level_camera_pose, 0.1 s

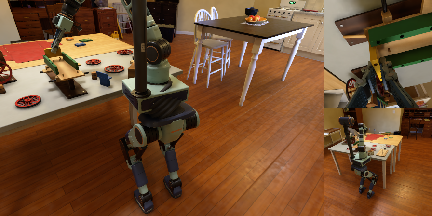R -596 330 1097, -41 84 -35, 65 1 -76, 11. Base. Camera 1320, 2 54 84, 100 -3 0
R351582524459584465565501424011 B500500500

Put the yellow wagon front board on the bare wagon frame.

R351583524459584465565501424000
